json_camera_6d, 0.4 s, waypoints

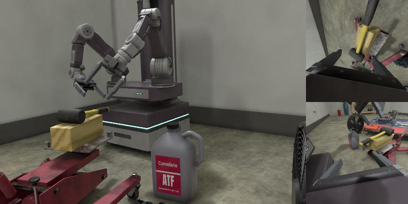R -317 -40 1532, 56 50 -66, -74 -5 -67, 110. L -232 -56 1201, -59 78 -22, 81 54 -24, 110. Camera 560, -5 -98 -17
{"right": {"position": [-0.317, -0.040, 1.532], "rotation": [0.371, -0.863, -0.344, -0.741, -0.051, -0.670], "gripper": 0.110}, "left": {"position": [-0.232, -0.056, 1.201], "rotation": [0.073, 0.316, 0.946, 0.806, 0.540, -0.242], "gripper": 0.110}}

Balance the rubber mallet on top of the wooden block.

{"right": {"position": [-0.316, -0.040, 1.532], "rotation": [0.372, -0.862, -0.344, -0.741, -0.052, -0.669], "gripper": 0.110}, "left": {"position": [-0.225, -0.068, 1.210], "rotation": [0.079, 0.308, 0.948, 0.808, 0.537, -0.242], "gripper": 0.110}}
